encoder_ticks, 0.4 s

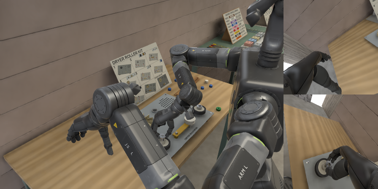R joints 83 13 -102 126 39 -87 98, 318 53 98, 0 0 -100, 94 34 0, 22, tips 15 29 124, 24 65 125, 6 65 125, -10 43 56, -22 42 51. L joints 59 73 -28 109 81 -86 14, 438 380 304, 0 0 -100, -97 25 0, 96, tips 15 12 123, 21 -106 124, 4 -106 125, -13 -107 122, -28 -104 102. Torso joints 359. Base. Camera 133 796 774, 30 -80 -52, -94 -35 -1
2994,2200,883,3485,2492,1059,3162,22,15,29,124,24,65,125,6,65,125,-10,43,56,-22,42,51,2714,2878,1726,3283,2972,1065,2210,96,15,12,123,21,-106,124,4,-106,125,-13,-107,122,-28,-104,102,359,0,0,2048

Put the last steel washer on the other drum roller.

2991,2187,860,3485,2466,1049,3178,7,16,44,120,22,59,123,6,56,122,-11,43,56,-21,42,51,2712,2878,1725,3284,2972,1067,2210,96,15,12,123,21,-106,124,4,-106,125,-13,-107,122,-28,-104,102,360,0,0,2048
